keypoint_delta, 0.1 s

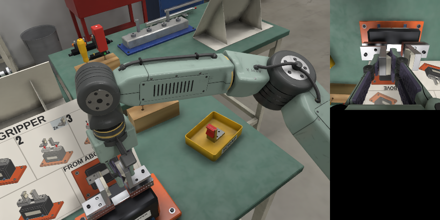R -136 492 337, -1 100 0, -84 -1 -53, 19. Base. Camera 697, -5 67 74, 100 8 0

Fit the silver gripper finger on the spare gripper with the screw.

R499504501493499495509499505 B500500500
